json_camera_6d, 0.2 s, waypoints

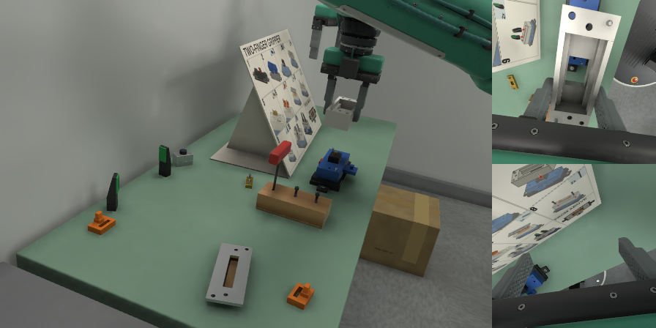R 216 -300 1185, -11 91 41, 67 -23 71, 110. L 196 -107 897, -13 91 40, 91 27 -31, 50. Camera 1217, 12 -91 -41
{"right": {"position": [0.216, -0.300, 1.185], "rotation": [-0.737, -0.351, 0.578, 0.667, -0.233, 0.708], "gripper": 0.110}, "left": {"position": [0.196, -0.107, 0.897], "rotation": [0.386, -0.330, 0.861, 0.914, 0.266, -0.308], "gripper": 0.050}}

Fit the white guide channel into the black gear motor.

{"right": {"position": [0.217, -0.300, 1.186], "rotation": [-0.735, -0.354, 0.578, 0.668, -0.234, 0.707], "gripper": 0.110}, "left": {"position": [0.217, -0.074, 0.939], "rotation": [0.379, -0.338, 0.861, 0.918, 0.257, -0.303], "gripper": 0.040}}
